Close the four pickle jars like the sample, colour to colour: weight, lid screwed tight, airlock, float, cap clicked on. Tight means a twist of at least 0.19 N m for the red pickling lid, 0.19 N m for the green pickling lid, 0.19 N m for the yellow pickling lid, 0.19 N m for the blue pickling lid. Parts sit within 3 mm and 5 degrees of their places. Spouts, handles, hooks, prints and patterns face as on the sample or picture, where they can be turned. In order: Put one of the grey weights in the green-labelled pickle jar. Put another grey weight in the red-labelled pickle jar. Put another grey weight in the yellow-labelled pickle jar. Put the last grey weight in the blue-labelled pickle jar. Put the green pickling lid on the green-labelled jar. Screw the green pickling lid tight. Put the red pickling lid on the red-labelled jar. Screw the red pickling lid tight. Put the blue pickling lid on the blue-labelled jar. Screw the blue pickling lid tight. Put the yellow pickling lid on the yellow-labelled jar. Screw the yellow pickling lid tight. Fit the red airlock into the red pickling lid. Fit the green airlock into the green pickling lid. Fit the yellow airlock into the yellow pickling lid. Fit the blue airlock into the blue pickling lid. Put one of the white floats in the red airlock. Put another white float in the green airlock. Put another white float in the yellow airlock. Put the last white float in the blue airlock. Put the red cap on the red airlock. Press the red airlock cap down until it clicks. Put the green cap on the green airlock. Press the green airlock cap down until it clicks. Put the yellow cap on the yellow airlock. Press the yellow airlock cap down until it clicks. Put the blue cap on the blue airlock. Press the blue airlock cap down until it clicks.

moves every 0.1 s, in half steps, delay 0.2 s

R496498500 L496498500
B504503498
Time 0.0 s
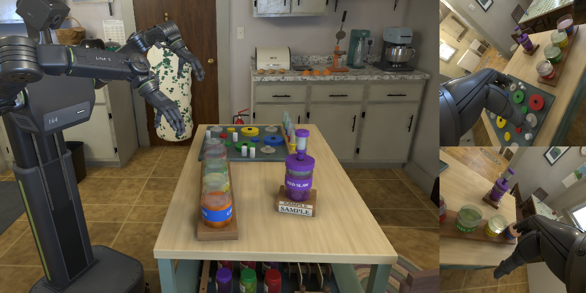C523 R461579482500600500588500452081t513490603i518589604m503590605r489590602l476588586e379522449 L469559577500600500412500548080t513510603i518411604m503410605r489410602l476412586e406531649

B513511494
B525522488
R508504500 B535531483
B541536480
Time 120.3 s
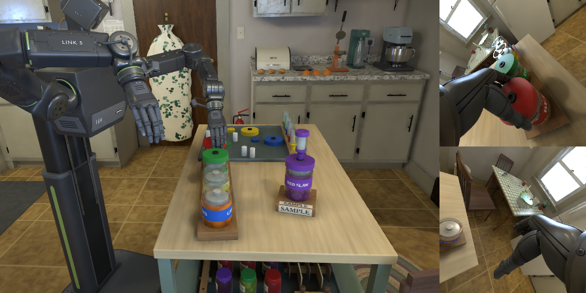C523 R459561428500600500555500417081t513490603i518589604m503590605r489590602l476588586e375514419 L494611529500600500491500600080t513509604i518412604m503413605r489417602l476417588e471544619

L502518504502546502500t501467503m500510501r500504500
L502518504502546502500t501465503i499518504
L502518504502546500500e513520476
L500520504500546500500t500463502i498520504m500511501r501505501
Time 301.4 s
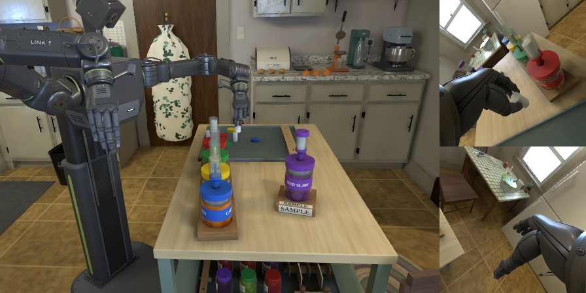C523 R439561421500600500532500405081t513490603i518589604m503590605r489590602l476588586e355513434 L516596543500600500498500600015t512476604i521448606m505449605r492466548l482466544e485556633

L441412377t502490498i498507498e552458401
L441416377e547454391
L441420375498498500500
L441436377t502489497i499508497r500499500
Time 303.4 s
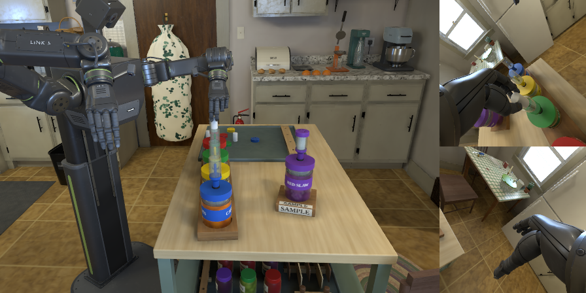C523 R439561421500600500532500405081t513490603i518589604m503590605r489590602l476588586e355513434 L495578500497600498497502600015t511477605i521448606m505449605r492464547l482465543e500548597

L498528502
L498520502
hold
Lt503490497
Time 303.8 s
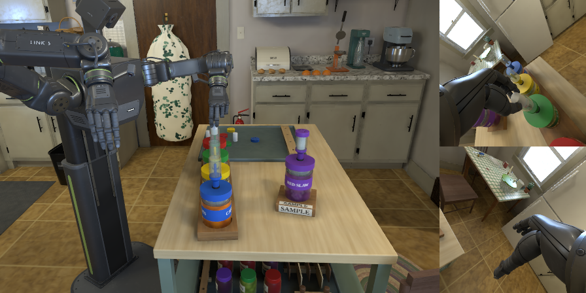C523 R439561421500600500532500405081t513490603i518589604m503590605r489590602l476588586e355514434 L495583500497600498497502600015t511477605i521448606m505449605r492464547l482465543e500549598

hold
hold
hold
hold
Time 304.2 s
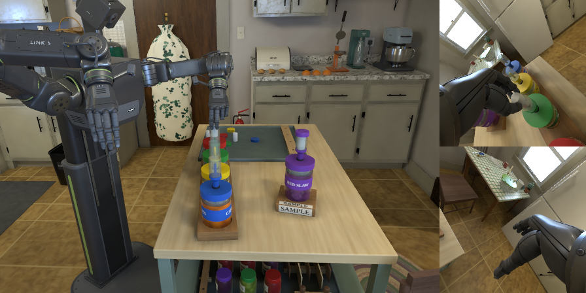C523 R439561421500600500532500405081t513490603i518589604m503590605r489590602l476588586e355514434 L495584500497600498497502600015t512476604i521448606m505449605r492464547l482465543e500549598

L500500504
hold
Li498509497
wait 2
L498502502500502500500t501495499i499504499m500501500
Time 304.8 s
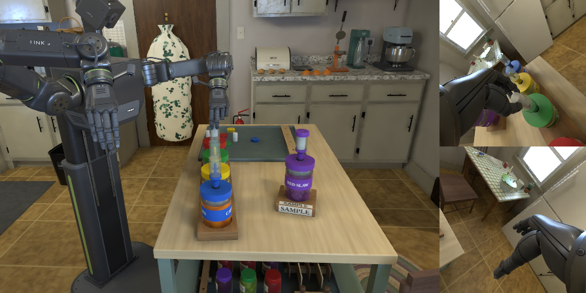C523 R439561421500600500532500405081t513490603i518589604m503590605r489590602l476588586e355514434 L495584500497600498497502600015t512476604i521448606m505449605r492464547l482465543e500549598

L498502502500504500500t500499500i500499500m500500501
Lt500501500m500499500
Lt500501500i500498500m500498500
Lt500502500i500497500m500497500
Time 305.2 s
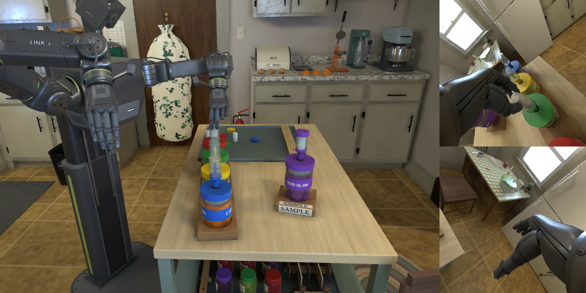C523 R439561421500600500532500405081t513490603i518589604m503590605r489590602l476588586e355514434 L495584500497600498499502600017t512478605i521447606m505448606r492464547l482465543e500550598

Lt500502500i500496500m500496500
Lt501508500i500487500m500489500r500502502l500502502
Lt501507500i500486499m500488500r500501502l500501502
Lt501504500i499489499m501489500r500502505l501502504
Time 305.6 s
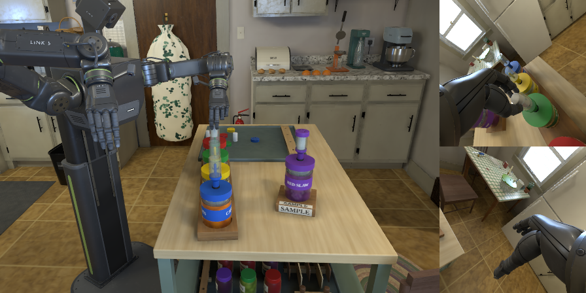C523 R439561421500600500532500405081t513490603i518589604m503590605r489590602l476588586e355514434 L495584500497600498499502600021t512480605i521446606m505446605r492464547l482465543e500550598

Lt500500499i499499500m501496500r500500504l500501503
L498496500t500499500i499503500m500501500r500501503
L496492490500500498500m500503500r500500502l500500501
L493488478502500496500i500502500r500500502l501500501
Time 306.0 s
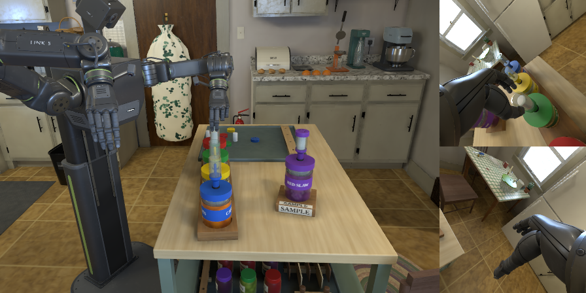C523 R439561421500600500532500405081t513490603i518589604m503590605r489590602l476588586e355514434 L495584500497600498499502600037t513485604i520434605m506434605r492466552l482467547e500550598

L493488466r500500502l501500501
L491490460502500494500l500500501
L491494470502500496500r500500501l500500501
L494496482l500500502
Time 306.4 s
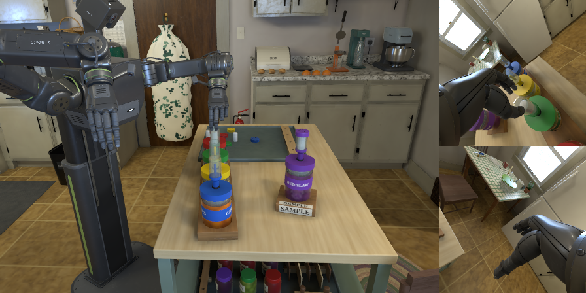C523 R439561421500600500532500405081t513490603i518589604m503590605r489590602l476588586e355514434 L495583497498600499499501600035t513484605i520437605m505437605r492466554l482467548e501549595

hold
hold
hold
hold
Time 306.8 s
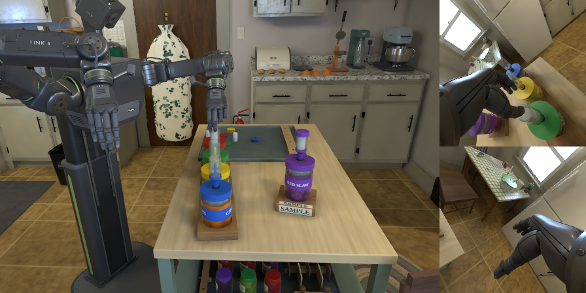C523 R439561421500600500532500405081t513490603i518589604m503590605r489590602l476588586e355514434 L494583493500600500499500600035t513484605i520437605m505437605r492466555l482467550e501548591

hold
L498504502
L498508502
L498512502
L498514502
L498516502
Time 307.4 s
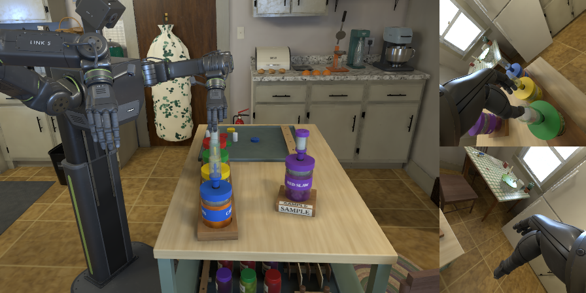C523 R439561421500600500532500405081t513490603i518589604m503590605r489590602l476588586e355514434 L494583493500600500499500600035t513484605i520437605m505437605r492466555l482467550e501548591

L500516502
L500516502
L500516502
L498512504
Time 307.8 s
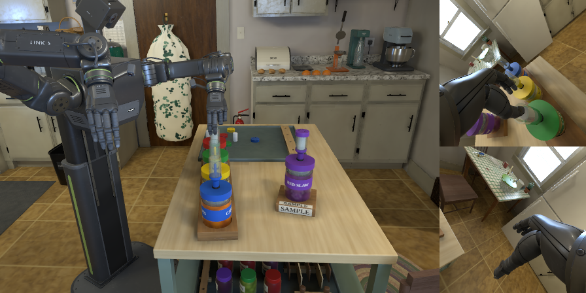C523 R439561421500600500532500405081t513490603i518589604m503590605r489590602l476588586e355514434 L494585493500600500499500600035t513484605i520437605m505437605r492466555l482467550e501549591

L498508504
L498498502
hold
L500498500
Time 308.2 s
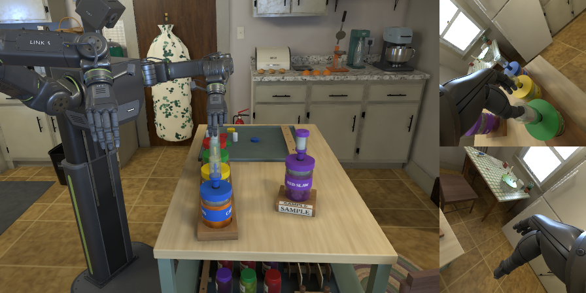C523 R439561421500600500532500405081t513490603i518589604m503590605r489590602l476588586e355514434 L494587493500600500499500600034t512484604i520437605m505437605r492466555l482467550e501550591

hold
hold
Lt500499500
hold
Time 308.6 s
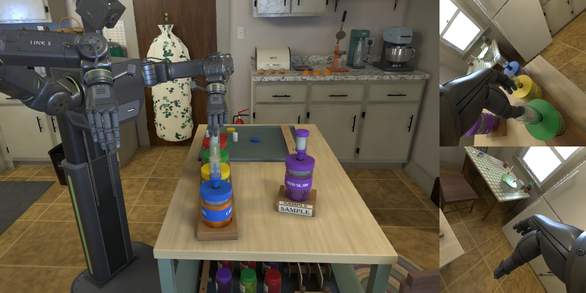C523 R439561421500600500532500405081t513490603i518589604m503590605r489590602l476588586e355514434 L494587493500600500499500600035t513484605i520437605m505437605r492466555l482467550e501550591

L500500502
hold
hold
L500498502
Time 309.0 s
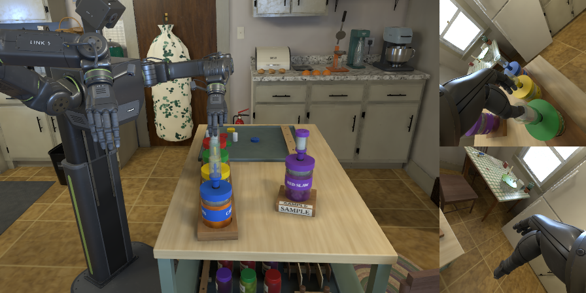C523 R439561421500600500532500405081t513490603i518589604m503590605r489590602l476588586e355514434 L494587493500600500499500600034t513484605i520437605m505437605r492466555l482467550e501550591

L500494502
L500484502
L500470502
L498464502
hold
